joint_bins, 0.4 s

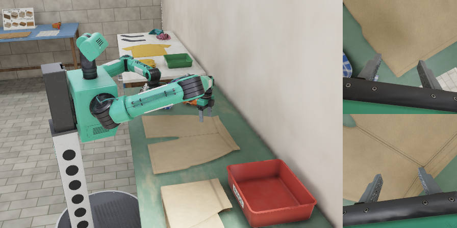R joints 114 30 -121 93 -70 72 -65, 625 -164 125, 0 0 -100, 88 48 0, 71. L joints 86 43 -84 127 89 -94 23, 439 142 102, 0 0 -100, -88 -48 0, 72. Torso joints 547. Base. Camera -176 -1602 968, 34 83 -45, 92 -40 -3

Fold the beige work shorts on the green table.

112 89 127 77 139 125 167 146 124 143 125 140 123 132 72 146 128 128 128 128
